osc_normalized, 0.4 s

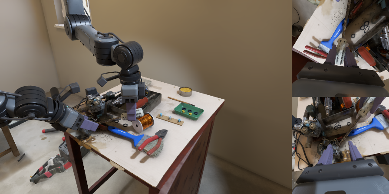R 304 55 57, 5 71 -70, 100 -8 -2, 50. L 415 156 85, 2 2 -100, -58 81 0, 28. Base. Camera 768 -255 440, -51 72 -47, 81 59 1

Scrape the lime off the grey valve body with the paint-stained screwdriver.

[0.000, 0.000, 0.000, 0.000, 0.000, 0.000, -0.06, -0.053, 0.068, -0.003, 0.000, 0.000, 0.000, 1.00, 0.000, 0.000, 0.000]
